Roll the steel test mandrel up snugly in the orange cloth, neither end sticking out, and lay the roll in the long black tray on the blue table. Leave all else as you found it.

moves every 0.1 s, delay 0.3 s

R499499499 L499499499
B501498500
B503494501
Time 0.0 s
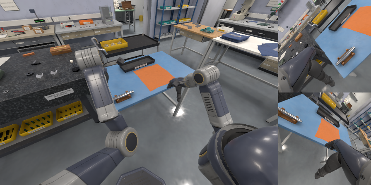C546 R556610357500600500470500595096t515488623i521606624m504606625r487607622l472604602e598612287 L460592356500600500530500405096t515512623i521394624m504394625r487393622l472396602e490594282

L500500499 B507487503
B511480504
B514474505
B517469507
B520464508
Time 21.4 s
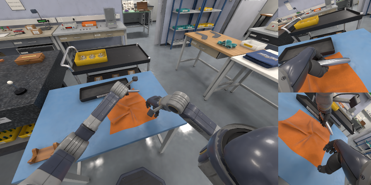C546 R523627336498600503451496587059t515510624i521583625m504584625r488584622l473587610e599613281 L482631376528593525558505418000t515463622i518451624m504457623r488444620l473437609e438611281

hold
hold
hold
L499502499496500506500t501490497i501511495l500501500e502490510
L499504499492500511500t500497499i501503499m500501500l500501500
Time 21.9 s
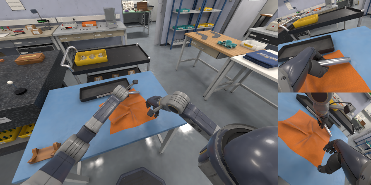C546 R523627336498600503451496587059t515510624i521583625m504584625r488584622l473587610e599613281 L482636376528592526558505418000t515463622i518451624m504457623r488444620l473438609e439613279

L500503500491500513500t500501500i500499500m500499500r500499500l500499500
L501502499491500513500t500502500i500498500m500497500r500497500l500497500
L500501498492500512500t500503500i499498500m500496500r500496500l500495500
L499500498494500510500t500502499i500497499m500494500r500495500l500495500
L499500499495500508500t501512500i500484499m499475501r500488501l500489500
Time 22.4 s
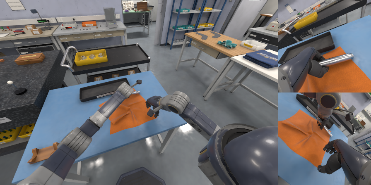C546 R523627336498600503451496587059t515510624i521583625m504584625r488584622l473587610e599613281 L482639376513598515557505418000t515466623i518448625m504457623r488443620l473438609e441607284

L500500499496500506500t501521501i501475499m499468500r500485501l500485500
Lt501522500i503476499m501473498r500487501l500489500
L499500498499500501500t500510501i503491501m501488500l500497500
Lt500498500i502501501m501500501l500501500
Lt500491501i501504501m500505502
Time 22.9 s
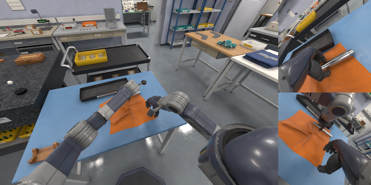C546 R523627336498600503451496587059t515510624i521583625m504584625r488584622l473587610e599613282 L481639376498600505556506417052t515489624i518422624m503422624r488426621l472420609e448601290

Lt500492500
L499498499
L499492499
L499484498
L499476495
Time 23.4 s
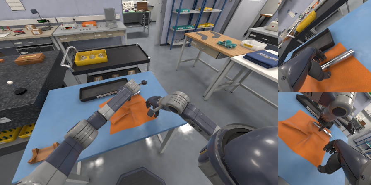C546 R523627336498600503451496587059t515510624i521583625m504584625r488584622l473587610e599613282 L481640376497600505556505417046t515484624i521423625m504423625r488423622l472421609e448601290

L498473489
L494480473500503500500
L490489457499506500500e473520483
L489495449499507500500e471524478
L489498447499507500500
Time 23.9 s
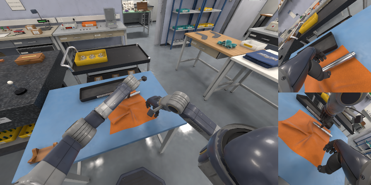C546 R523627336498600503451496587059t515510624i521583625m504584625r488584622l473587610e599613281 L481629373498600505556506417045t515483624i521423625m504423625r488423622l472421609e446599291

L489499447498507500500
L489499447498507500500
L490501448498507500500
L490504450499507500500e486520467
L492509455499506500500e489519465
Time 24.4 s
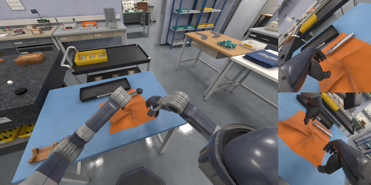C546 R523626336498600503451496587059t515510624i521583625m504584625r488584622l473587610e599613282 L475627345499600504544505410045t515483624i521423625m504424625r488423622l472421609e433612278

L493513461499504500500e494519464
L495513469499503500500
L497511476499503500500
L499506487
hold
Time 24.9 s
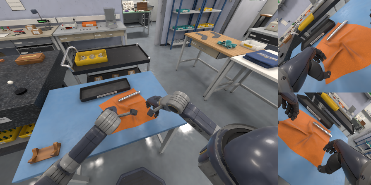C546 R523627336498600503451496587059t515510624i521583625m504584625r488584622l473587610e599613282 L471631322499600504535504406045t515483624i521423625m504424625r488423622l472421609e427624259

L500500499
hold
Lt500497500i500504500m500504500r500504500l500503500
L500504498t500489500i500511500m500511500r500511500l500511500
L501509497t500492500i500508500m500507500r500507500l500507500
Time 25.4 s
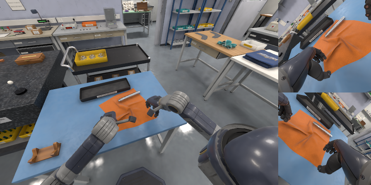C546 R523627336498600503451496587059t515510624i521583625m504584625r488584622l473587610e599613282 L471633317499600503533503406045t515483624i521423625m504424625r488423622l472421609e428627252

L501513497t501489498i500505499m500503499r500505500l500505500
L500515497499500500500t500499500i500502500m500503500r500503500l500503500
L500512497t499500500i500501500m500501500
L500508498t501484496i500509498m500505499
L500506499t500499500i500501500m500501500
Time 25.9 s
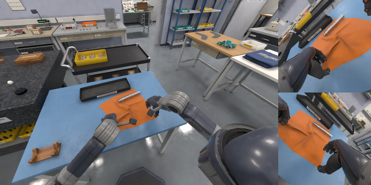C546 R523626336498600503451496587059t515510624i521583625m504584625r488584622l473587610e599613282 L471639316499600502533502406024t516472623i521433625m504432625r488433622l472431610e429629246

L499505500t501493498i500503499m500503499r500504500l500504500
L500504499t501487496i500507498m500505499r500506500l500505500
Lt501485495i500508498
Lt501490497i500505499l500502500
Lt500501501i500500501r500502500l500503500
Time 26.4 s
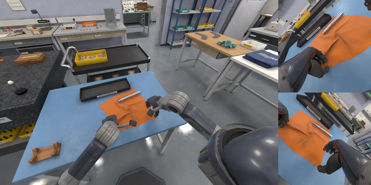C546 R523627336498600503451496587059t515510624i521583625m504584625r488584622l473587610e599613282 L471641316499600503533503406012t516465622i521439624m504437624r488437622l472435610e430630244

Lt500505503i500498502m500499502r500502500l500503500
L500503496500499500500t500507503r500503500l500503500
L500503493499497500500t499506502l500503500
L500504489499496500500t499505502i500498501m500500501r500503500e502502495
L499504487499496500500t499505502i500498501e503503491
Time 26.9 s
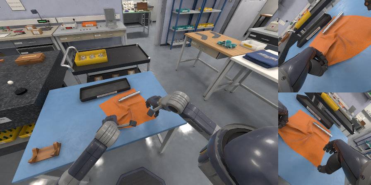C546 R523627336498600503451496587059t515510624i521583625m504584625r488584622l473587610e599613282 L471641316499600503533503406000t516458621i521444623m504441624r488442622l472440610e430630244

L499504485499495500500t499505502i500497501r500501500
L499505484499494500500t499506502
L499505484498494500500l500501500
L499505484498494500500
L500505486499495500500t499507502
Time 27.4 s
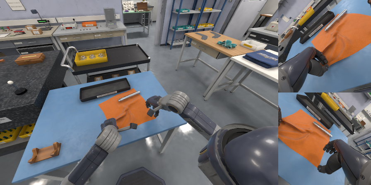C546 R523627336498600503451496587059t515510624i521583625m504584625r488584622l473587610e599613282 L471641311499600504541504409003t516460622i521443624m504441624r488445622l472442610e432632241

L500505488499496500500
L500505492
L500505495
hold
hold
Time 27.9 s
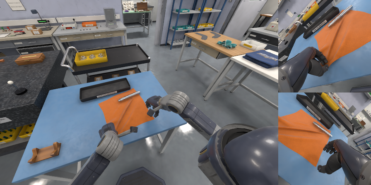C546 R523627336498600503451496587059t515510624i521583625m504584625r488584622l473587610e599613282 L470641305499600504549504413004t516460622i521441624m504441624r488445622l472443610e436634235

R498499500t500501500i500499500m500499500r500499500
R493499505t500504500i500498500r500495500l500495500 L500503499t499509502i500496501m500496501r500497501l500497500
R487499512501500500500t501520498i500490499m500495499 L501502500t499518503i500487502m499487502r499486501l498488502
R482499519501499500500t500505500i500497500m500498500r500497500 L501501500t499526502i500478501m500479501r500475500l499478501
R478498524501498501500t501519496i500489499m500492499 L500499500t500525501i500479500m500480500r500480499l501476499
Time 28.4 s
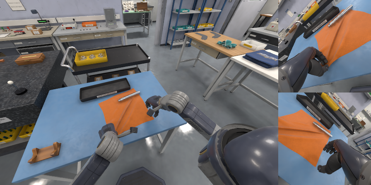C546 R523626337498600503451496587058t515510624i521583625m504584625r488584622l473586610e599613283 L470641305499600504549503413005t516461622i521441624m504441624r488445622l472443610e436634234

R476498525t500492501i500503501m500499501 L500496499499500501500t500524500i500485499m500484499r501488499l502486499
R476498524502499501500e486491527 L500490499t500517499i500495500m500494500r500493499l502492498
R476498524m500502500e486490525 L499484499t500505500
R476498524502499501500e485491523 L497481499t500498500m500501500r500497500
R476498524502498501500 L490481499500503499500t500495501
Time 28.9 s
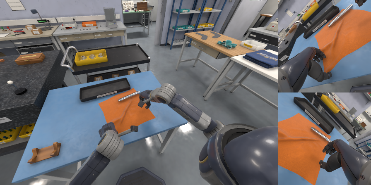C546 R512626349497600504449495586039t515522624i521576625m504578625r488580622l473582610e593611296 L470639305498600502549502413060t515491624i521416625m504416625r488420622l472416610e435633238

R477498524502498501500 L480483499500505500500
R476498524 L471488498501507500500
R476498525502499501500 L466492498501509500500e493504472
R476498524502498501500 L464493498500509500500e495503472
R477498523 L465493499500509500500e499502476
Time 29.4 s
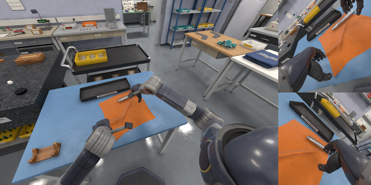C546 R497626364496600506447492584050t515515625i521580626m504579625r488580622l473582610e581605311 L462630304499600502543503410059t515490625i521416626m504416625r488415622l473414609e431631240

R481498520502499501500 L470494499501507500500e500501481
R486499515 L477496499501505501500
R493499508501499501500 L487498499
R498499502 L496499499500501500500
hold
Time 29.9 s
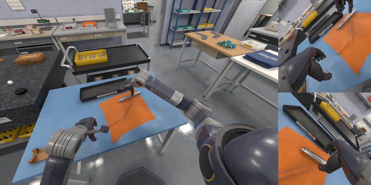C546 R486625376495600509445490583050t515515625i521580626m504579625r488580622l473582610e572599319 L446627304499600503529503404059t515490625i521416626m504416625r488415622l473414609e430632229

hold
hold
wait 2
L501501499
hold
hold
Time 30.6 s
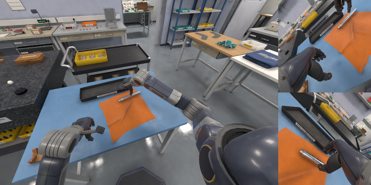C546 R486625377494599509444489582050t515515625i521580626m504579625r488580622l473582610e572599319 L444626304499600503528503404059t515490625i521416626m504416625r488415622l473414609e430632229

hold
R501508499
R502517499
R502522499e502508494
R502523499
R501521500
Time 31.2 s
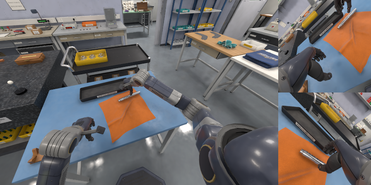C546 R486626377494599509444489582050t515515625i521580626m504579625r488580622l473582610e572600319 L445627304499600503528503404059t515490625i521416626m504416625r488415622l473414609e431632228

R500517500
R500512500
R500509500
hold
R500502499
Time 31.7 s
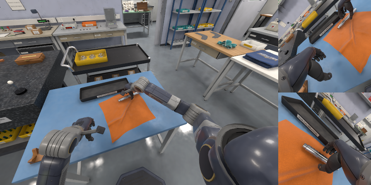C546 R486638377494599509444490582050t515515625i521580626m504579625r488580622l473582610e572605315 L445627304499600503528503404059t515490625i521416626m504416625r488415622l473414609e430632228

hold
hold
Rt500506500i500494500m500496501r500495500l500497500
hold
Rt500506500i500494500m500495500r500495500l500497500
Rt500505500i500493500m500494500r500495500l500497500
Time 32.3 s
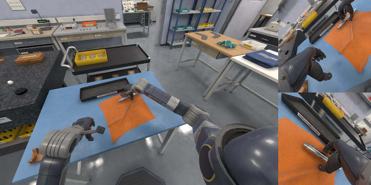C546 R486640378494599509444490582050t515514625i521580626m504579625r488580622l473582610e572606315 L445627304499600503528503404059t515490625i521416626m504416625r488415622l473414609e430632229

Rt500504500i500493500m500494500r500495500l500497500
Rt500505500i500493500m500495500r500495500l500497500
Rt500505500i500493500m500494500r500495500l500496500
Rt500505500i500498500m500494500r500495500
Rt500505500m500494500r500495500l500496500
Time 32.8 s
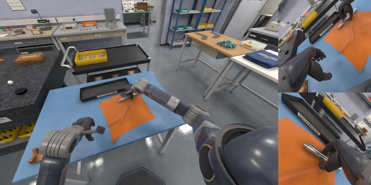C546 R486640377494599509444490582034t515521625i521569626m504571626r488572622l472577610e572606315 L445627304499600503528503404059t515490625i521416626m504416625r488415622l473414609e430632229

Rt500506499i500501499m500494499r500495500l500496500
Rt500502499i500496499m500499499r500493500l500494500
Rt501511497i500492498m500496498r500498499l500488500
Rt502520495i499488497m500494498r500496499
Rt503526492i499486496m500493498r500496498
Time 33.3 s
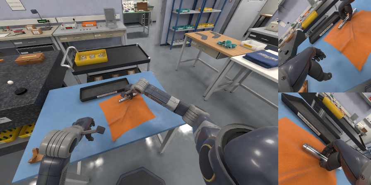C546 R486640378494599509444489582023t514526625i521565626m504563626r488564622l472571610e572606315 L445627304499600503528503404059t515490625i521416626m504416625r488415622l473414609e430632229

R500499499r500497499
R500496499i500486495m500493497r501496499l500499500
R500491499t503525491i500485495l500499500
R500485499t502526491m501492497l500498500
R500483499
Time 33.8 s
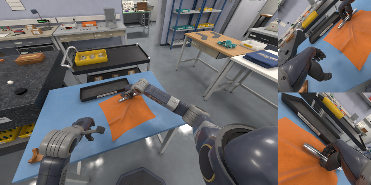C546 R486640377494599509444490582020t515528624i521562626m504562626r487562622l472559610e572606315 L445627304499600503528503404059t515490625i521416626m504416625r488415622l473414609e430632228

R500483499
R500488499
R500493499
hold
hold
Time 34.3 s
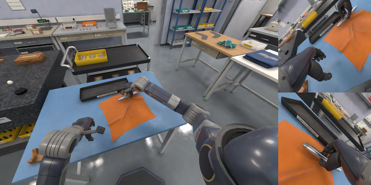C546 R486635377494599509444489582020t516527624i522562626m504562626r488562622l472557610e572604315 L445627304499600503528503404059t515490625i521416626m504416625r488415622l473414609e430632228

hold
R499498490499501500500e501499500
R497498481e502502498
R496499474499501499500e501505496
R495500469e499507495
R494500467498501499500e498507495
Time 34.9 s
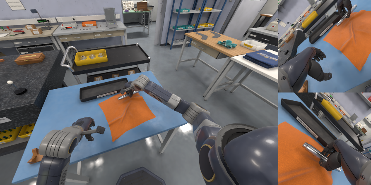C546 R486634374494600508445490583020t516527624i522562626m504562626r488562622l472557610e572604315 L445627304499600503528503404059t515490625i521416626m504416625r488415622l473414609e431632228

R494500467498501499500e497507495
R494499468499501498500e496506496
R495501469498501498500e495506496
R496504477e497506496
R498508487e499505496
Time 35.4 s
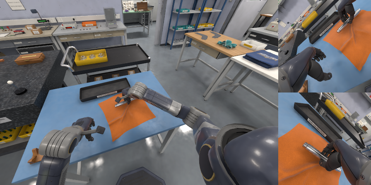C546 R483635358496600506446493584020t516527624i522562626m504562626r488562622l472557610e572609312 L445627304499600503528503404059t515490625i521416626m504416625r488415622l473414609e431632228

R500508495e500504496
R501506498e501503497
R501502499e500501499
R500499499e500499501
Re500499501
